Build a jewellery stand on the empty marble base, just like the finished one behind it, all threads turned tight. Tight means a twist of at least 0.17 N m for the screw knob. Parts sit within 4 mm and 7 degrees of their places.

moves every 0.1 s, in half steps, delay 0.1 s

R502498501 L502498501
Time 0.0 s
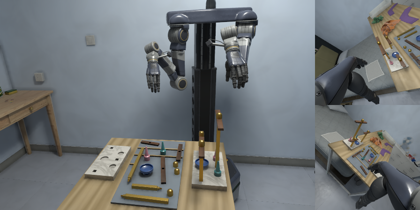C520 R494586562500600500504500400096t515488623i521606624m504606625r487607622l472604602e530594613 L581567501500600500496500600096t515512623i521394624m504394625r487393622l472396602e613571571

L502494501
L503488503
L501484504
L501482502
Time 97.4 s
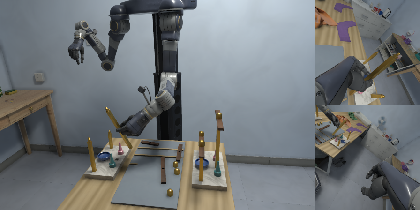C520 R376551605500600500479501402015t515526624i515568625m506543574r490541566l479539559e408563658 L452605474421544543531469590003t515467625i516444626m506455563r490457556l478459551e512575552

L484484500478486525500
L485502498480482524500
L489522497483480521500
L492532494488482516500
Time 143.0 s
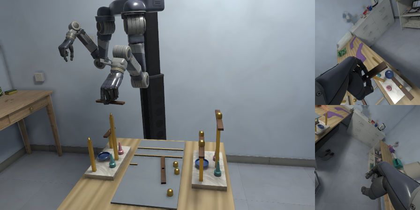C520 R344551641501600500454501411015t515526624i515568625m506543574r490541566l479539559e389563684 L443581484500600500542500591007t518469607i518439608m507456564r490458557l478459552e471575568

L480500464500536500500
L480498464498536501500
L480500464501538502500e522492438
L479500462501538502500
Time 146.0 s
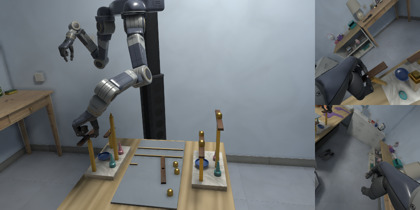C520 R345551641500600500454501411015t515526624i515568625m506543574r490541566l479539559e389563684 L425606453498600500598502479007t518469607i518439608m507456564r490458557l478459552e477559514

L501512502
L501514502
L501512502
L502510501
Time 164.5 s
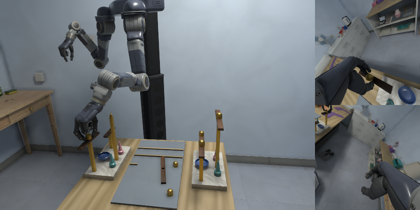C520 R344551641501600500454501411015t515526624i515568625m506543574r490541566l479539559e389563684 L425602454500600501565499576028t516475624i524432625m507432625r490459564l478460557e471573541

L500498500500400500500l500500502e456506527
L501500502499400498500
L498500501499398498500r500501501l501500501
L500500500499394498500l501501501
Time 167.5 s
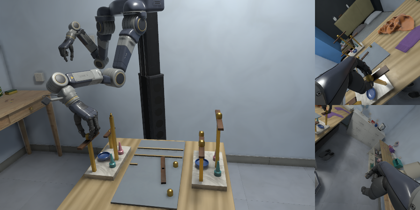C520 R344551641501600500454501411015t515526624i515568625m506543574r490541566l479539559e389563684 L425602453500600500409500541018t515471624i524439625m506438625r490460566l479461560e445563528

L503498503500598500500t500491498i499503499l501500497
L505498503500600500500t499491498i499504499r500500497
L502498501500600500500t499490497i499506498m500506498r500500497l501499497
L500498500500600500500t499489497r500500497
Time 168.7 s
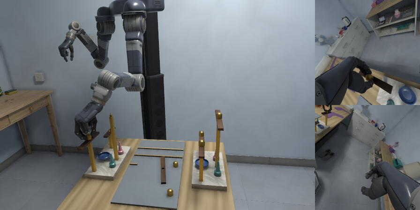C520 R345551641500600500454501411015t515526624i515568625m506543574r490541566l479539559e389563684 L425602453501600500585499553015t516469624i524439625m507439625r491460558l479459552e467572538

L502498501500602500500
L502498501500602500500t498488496r500499499
L502498501502602499500
L502498501502598499500
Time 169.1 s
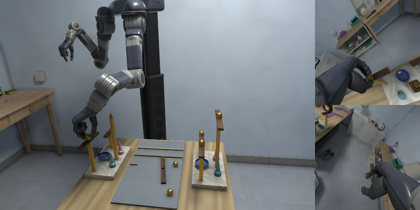C520 R345551641500600500454501411015t515526624i515568625m506543574r490541566l479539559e389563684 L425602453501600499597499477015t516469624i523439625m506439625r490458557l478459551e468562519

L503496503501566502500r500499499
L501496504501526502500
hold
hold
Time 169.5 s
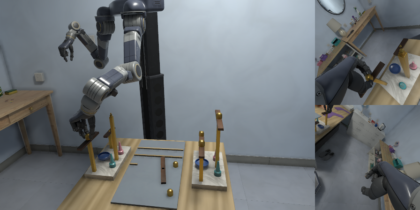C520 R345551640501600500455501411015t515526624i515568625m506543574r490541566l479539559e389563684 L425602453500600500581500441015t515469624i523439625m506439625r490458556l478459551e466551506

hold
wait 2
L501496502
L501496502
hold
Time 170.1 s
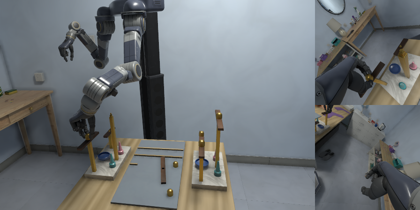C520 R345551641500600500454501411015t515526624i515568625m506543574r490541566l479539559e389563684 L425602453500600500581500442015t515469624i524439625m506438625r490458556l478459551e466551506

hold
Lt499493498i500504499m500504498
Lt500499500i500501500m500501500
L501498502t500501500i500499500m500499500
L501498502500492500500t500502500i500497500m500497500
L501498502499456498500t500503500i500496500m500496500
L503500503499418498500t500503500i500496500m500496500
L503500503498402501500i500496500m500496500r500501501l500501501
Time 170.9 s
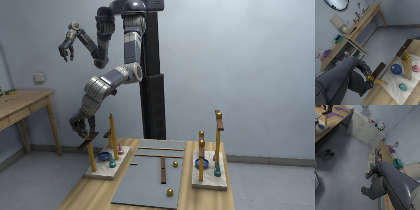C520 R345551640500600500454501411015t515526624i515568625m506543574r490541566l479539559e389563684 L425602453501600500593499462023t515473624i524436625m506435625r490458556l478459551e468559514

L501498504498398501500r500503503l501502503
L501498502500396500500r500502506l500502505
L501498502501398502500i500499500
L501498502500398500500r500500503
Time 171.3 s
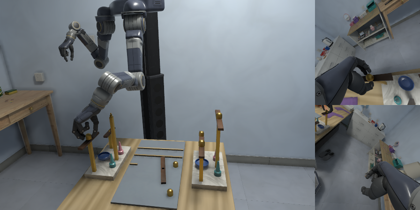C520 R345550641500600500454501411015t515526624i515568625m506543574r490541566l479539559e389563684 L425602453501600500595499530027t515474624i524432625m506432625r490460559l479461554e468568530

L500498500500398500500r500500502l501500502
L500498500500400500500r500500502
L501500502500402500500m501500500r500500502l500500502
L500500500500404500500r500500502l500500502
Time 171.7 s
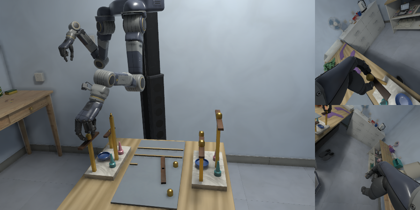C520 R345551641500600500454501411015t515526624i515568625m506543574r490541566l479539559e389563684 L425602453500600501547499588028t515474624i524432625m506431625r490460563l479461557e466573544

L500500500500402500500r500500502
L500500500499400498500
L500500500499398498500
L500498500500396500500
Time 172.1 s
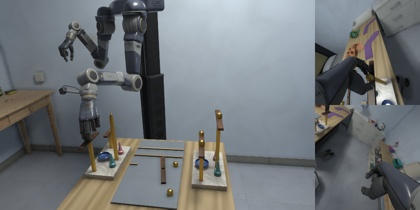C520 R345551641500600500454501411015t515526624i515568625m506543574r490541566l479539559e389563684 L425602453500600500474500597028t515474624i524432625m507431625r490460566l479461559e460572542

L500498500502396499500
L502498501502398499500
L502498501502400499500
L501498502502432499500
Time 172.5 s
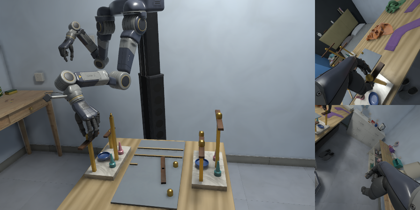C520 R344551641500600500454501411015t515526624i515568625m506543574r490541566l479539559e389563684 L425602453499600500413500550028t515474624i524432625m507431625r490460566l479461559e446564530

hold
L503498503500496500500
hold
Lt500498500i500502500m500503500
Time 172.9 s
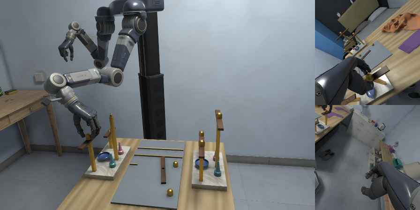C520 R345551641500600500454501411015t515526624i515568625m506543574r490541566l479539559e389563684 L425601453500600500402500521028t515474624i524432625m507431625r490460566l479461559e440559525

L502500499t500496500i500505500m500505500
Lt500496500m500505500
L502500499t500496500i500505500m500506500
Lt500497500i500505500m500506500
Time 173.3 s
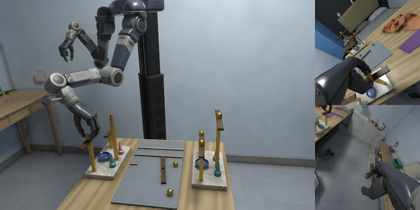C520 R344551641501600500454501411015t515526624i515568625m506543574r490541566l479539559e389563684 L425602453500600500402500522020t515471624i524436625m507436626r490460566l479461559e441559525

Lt500501500i500505500m500501500
L502500501500502500500t500499500i500501500m499502499
L502500499500534500500t500492498i499502499m499504498r500500499
L502500499500576500500t501487497i499503499m500506498r500500497l501500497
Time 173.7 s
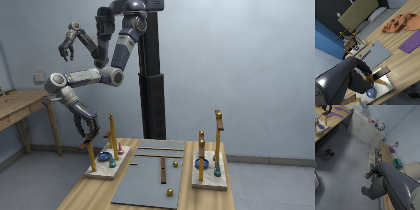C520 R345551641500600500454501411015t515526624i515568625m506543574r490541566l479539559e389563684 L425602453500600500402500522018t515472625i524440626m506438626r490460566l479461559e441559525

L503500503500598500500t500490497m500504498
L503500503500602500500t500490497i499505498m500505498r500500497
L502500501500600500500t500489497i499506498m500506498r500500497l501500498
L502500499500600500500t500488497i499506498m500507498l500500498
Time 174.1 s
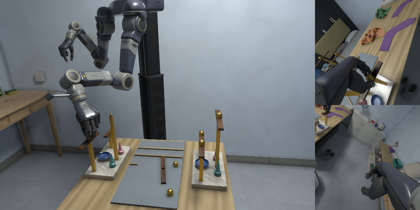C520 R345551641501600500455501411015t515526624i515568625m506543574r490541566l479539559e389563684 L425602453500600501437500578016t516470624i524439626m506439625r490460563l479461556e453569537

L500500500501600502500t500486496i499507498m500507497r500500497l500500498
L502500501501598502500l500500498
L504500501500596500500r500499497l500499498
L502500499498596501500
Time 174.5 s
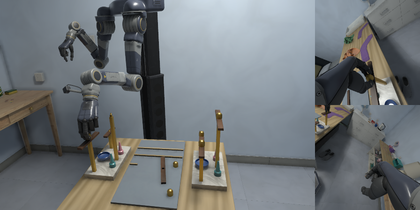C520 R345551641501600500454501411015t515526624i515568625m506543574r490541566l479539559e389563684 L425602453500600501509499600015t516470624i524440625m507439625r491460559l479461554e463573545

L502500499501598502500
L502500499501600502500r499499499l500499499
L502500499500602500500
L502498499500602500500
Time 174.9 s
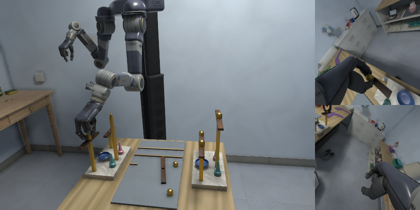C520 R345551641500600500454501411015t515526624i515568625m506543574r490541566l479539559e389563684 L425602453500600500574499567015t516470624i524440625m507439625r490459557l479460552e465572539

L502498501500602500500t499486496r500499499l500499499
L502500501500602500500
L502498501500602500500
L502498501502600499500
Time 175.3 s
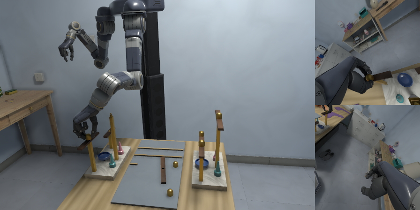C520 R345551641500600500454501411015t515526624i515568625m506543574r490541566l479539559e389563684 L425602453501600499600499496015t515470624i524440625m507439625r490458556l478458551e466564521

L504498501502574501500
L502498501501532502500
hold
hold
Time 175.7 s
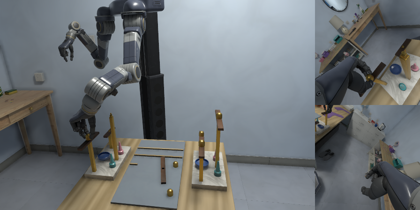C520 R344551640501600500454501411015t515526624i515568625m506543574r490541566l479539559e389563684 L425602453500600500584500446015t515470624i524440625m507439625r490458556l478458551e465553508

hold
hold
Lt500489497i499505498m499506498r500499500
L501498502500502500500t500496499i500502499m500502499
Lt500501500i500499500m500499500r500501500
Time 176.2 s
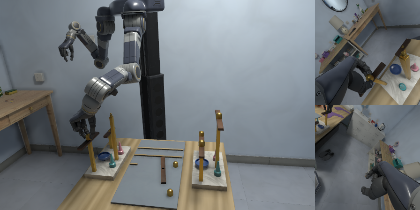C520 R345551641500600500454501411015t515526624i515568625m506543574r490541566l479539559e389563684 L425602453500600500584500446015t515470624i524440625m506439625r490458556l478458551e465553508

L502498501500492500500t500502500i500498500m500498500r500501500
L502500501500456500500t500503500i500497500m500497500
L501500502500418500500t500504500i500496500m500496500
L501500504500402500500i500494500m500495500r500502502l500501501
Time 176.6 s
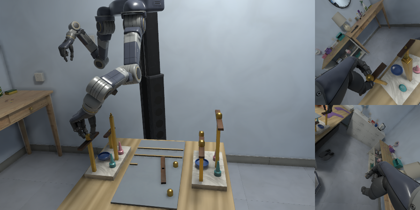C520 R345551641500600500454501411015t515526624i515568625m506543574r490541566l479539559e389563684 L425602453500600500591500458020t515472624i524437625m506437626r490458556l478458551e466556511

L503498503498398501500t500501500r500501506l501502505
L501498502499398498500r500501505l500501504
L500498500500398500500l501502504
L500498500500398500500r500500502l501502503
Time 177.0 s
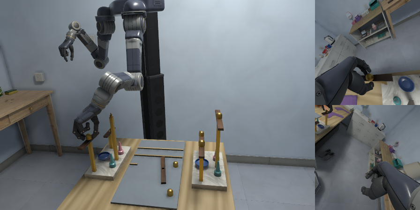C520 R345550641500600500454501411015t515526624i515568625m506543574r490541566l479539559e389563684 L425602453501600500594499533028t515475624i524432625m506432626r490460561l478460555e466569531

L501498502500400500500r500500502l501501503
L501498502500402500500r500500502
L501500502500402500500r500500502
L500500500500402500500r500500502l500500501
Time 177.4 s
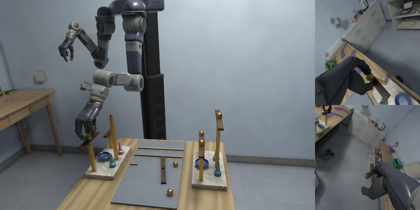C520 R345551641500600500454501411015t515526624i515568625m506543574r490541566l479539559e389563684 L425602453500600501544499590028t515475624i524432625m506432626r490460564l479461558e464573544

L500500500500402500500l500500501
L500500500499402498500r500500501
L500500500499400498500e456478452
L500498500500398500500
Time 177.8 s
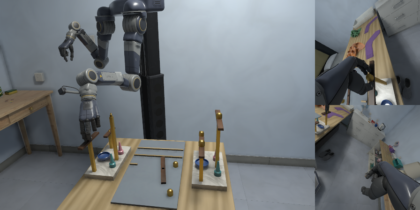C520 R345551641500600500454501411015t515526624i515568625m506543574r490541566l479539559e389563684 L425602453500600500471500596028t515475624i524431625m506432626r490460565l479461559e459572543

L502498499502396499500
L502500499502396499500
L502498501500400500500
L503498503500434500500
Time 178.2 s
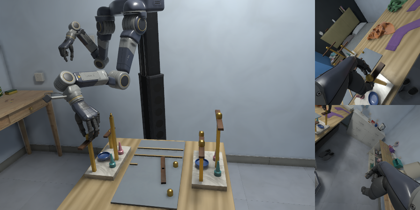C520 R344551641500600500454501411015t515526624i515568625m506543574r490541566l479539559e389563684 L425602453500600500408500539028t515475624i524431625m506432626r490460566l479461559e442561527

L501498502500476500500
L502498501
hold
hold
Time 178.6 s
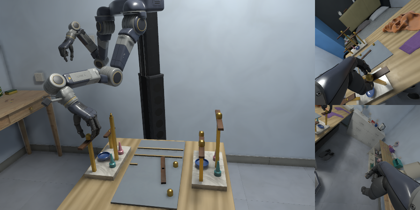C520 R345551641500600500454500411015t515526624i515568625m506543574r490541566l479539559e389563684 L425602453500600500402500519028t515475624i524431625m506432626r490460566l479461559e440558525

hold
hold
L502502499
hold
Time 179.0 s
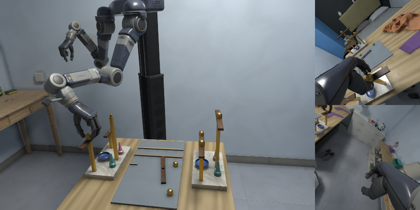C520 R344551641501600500454501411015t515526624i515568625m506543574r490541566l479539559e389563684 L425602453500600500402500520028t515475624i524431625m506432626r490460566l479461559e440558525

hold
Lt500498500i499502500m500503499
L502498501t500495500i499505500m500506499
hold
L502498501t500496500i500505500m500504500
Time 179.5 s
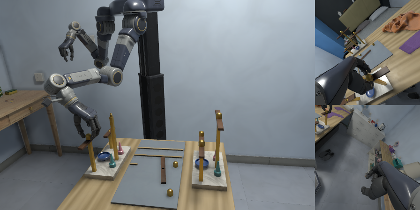C520 R345551641500600500454501411015t515526624i515568625m506543574r490541566l479539559e389563684 L425602453500600500402500520024t515473624i524434625m506435625r490460566l479461559e440558525

Lt500501500i500505500
L502498501500506500500i500505500m500499500
L502500501500542500500i500505500
L502500501500582500500t500496499i500501499m500501499
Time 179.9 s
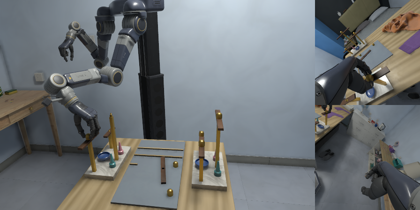C520 R345551641500600500454501411015t515526624i515568625m506543574r490541566l479539559e389563684 L425602453500600500402500521019t515473625i524439626m506437625r490460566l479461559e440559525

L502498501500598500500t501491498i500502499m500504499r500500499l500499499
L502498501500602500500t501488497i499503498m500506498r500500497l501500497
L502500501500602500500t500487497i499504499m500507498l501500497
L502498501500600500500i499504498m499508497r500500497l501500497
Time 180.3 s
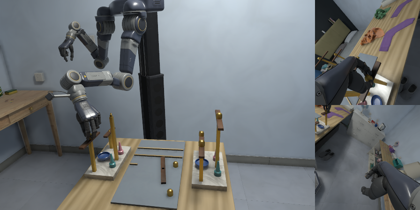C520 R345551641501600500454501411015t515526624i515568625m506543574r490541566l479539559e389563684 L425602453500600500439500579015t517469624i523442625m506437625r490460564l479461558e453569537

L500498500500600500500i499504499r500500497l500500497
L502498499500598500500
L504498499501596502500t498488496m500508497r500500497l500499498
L504500499501596502500
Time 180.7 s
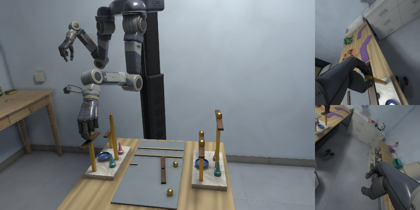C520 R345551641501600500454501411015t515526624i515568625m506543574r490541566l479539559e389563684 L425602453501600501511499599013t517468624i523442625m506437625r491460560l479461554e463573545

L502498499501598502500r500499497l500499498
L502498499501600502500
L502498499501602502500e514478430
L502498499501604502500t497489497r499499499l500499499
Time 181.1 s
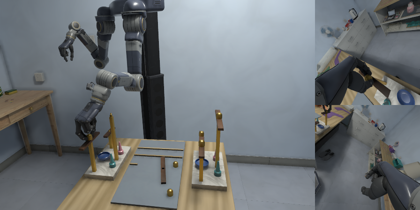C520 R345551641500600500454501411015t515526624i515568625m506543574r490541566l479539559e389563684 L425602453501600500575499566013t516468624i523442625m506437625r491459557l479460552e465572539

L504498499500604500500
L502498501500602500500
L502498501502602499500r500498499l500499500
L502498501502598499500
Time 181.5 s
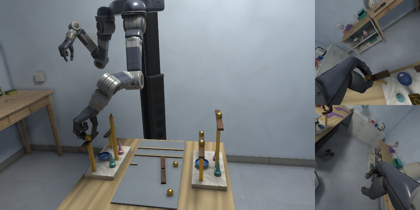C520 R345551641500600500454500411015t515526624i515568625m506543574r490541566l479539559e389563684 L425602453501600499600499493013t515468624i523443625m506437625r490459557l478459551e467563521

L502496501501566502500
L502496501501526502500
Lt498492498i500501500m500507498
Lt498493498m500506498
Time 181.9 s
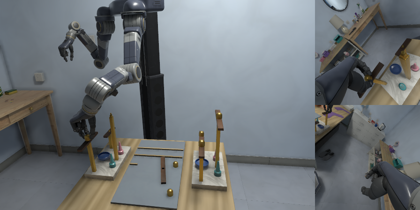C520 R344551640501600500455501411015t515526624i515568625m506543574r490541566l479539559e389563684 L425602453500600500584500446013t515469624i523443625m506437625r490457556l478458551e465553508

hold
hold
hold
L499496502
hold
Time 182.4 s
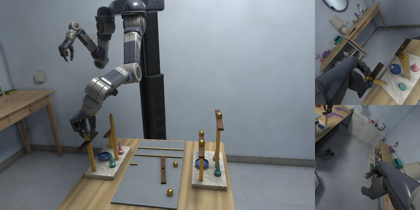C520 R345551641500600500454501411015t515526624i515568625m506543574r490541566l479539559e389563684 L425602453500600500584500446014t515469624i523442625m506437625r490457556l478458551e465553508

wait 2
Lt498495498i500501499m500504498
Lt500499500i500501500m500501500
Lt500501500i500499500m500499500
L501498502500492500500t500502500i500497500m500497500
L501498502500456500500t500503500i500496500m500496500
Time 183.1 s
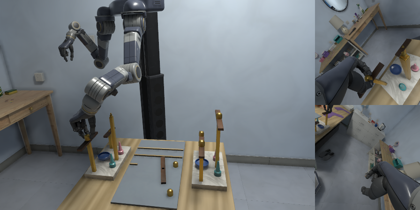C520 R345551641500600500454501411015t515526624i515568625m506543574r490541566l479539559e389563684 L425602453500600500584500446016t515470625i523442625m506436626r490457556l478458551e465553508

L502500501499418498500t500505500i500492501m500495500r500501501l500501501
L503500503500402500500t500503500i500493501m500497500r500501502l500500503
L503498503498398501500i500495500r500502506l500501504
L501498502500398500500r500501504l501502506
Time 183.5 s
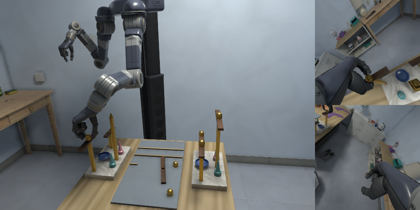C520 R345550641500600500454501411015t515526624i515568625m506543574r490541566l479539559e389563684 L425602453500600500600500506027t515475624i523434626m506431626r490458558l478458553e467567526

L501498502500398500500i501498500
L501498502500398500500r500502503l500500502
L501498502500400500500r500502503l500500502
L500498500500402500500r500501503
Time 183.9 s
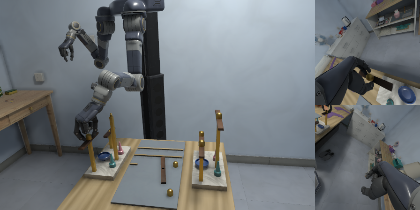C520 R345551641500600500454501411015t515526624i515568625m506543574r490541566l479539559e389563684 L425602453500600501573499568028t515475624i524432625m506431626r490460562l478460558e466572540

L500500500500402500500
L500500500500402500500r500499501l501501501
L500500500499402498500r500499501
L500500500499400498500
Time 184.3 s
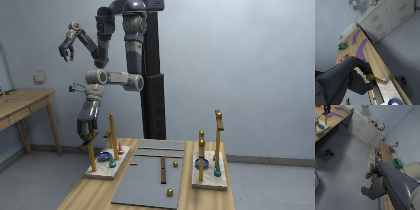C520 R345551641500600500454501411015t515526624i515568625m506543574r490541566l479539559e389563684 L425602454499600501507499600028t515475624i524432625m506431626r490460565l479461560e463573545

L502500499500398500500
L502498499500398500500
L502498499502398499500e437460437
L502498501502396499500
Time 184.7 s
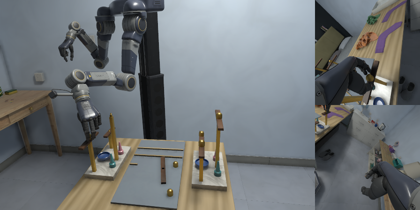C520 R344551641500600500454501411015t515526624i515568625m506543574r490541566l479539559e389563684 L425602453499600500436500577028t515475624i524432625m506431626r490460566l479461560e452569537

L502498501502400499500
L501498502500434500500
L501498502500474500500
hold
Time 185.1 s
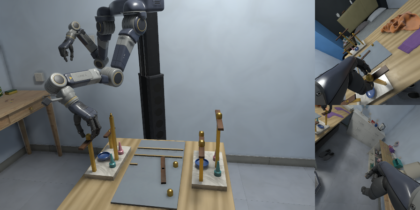C520 R344551641501600500454501411015t515526624i515568625m506543574r490541566l479539559e389563684 L425602453500600500402500520028t515475624i524432625m506431626r490460566l479461560e440559525

hold
hold
hold
hold
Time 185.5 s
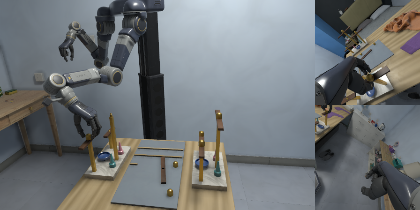C520 R345551641500600500454500411015t515526624i515568625m506543574r490541566l479539559e389563684 L425602453500600500401500517028t515475624i524432625m506431626r490460566l479461560e439558525

hold
hold
L504500501
hold
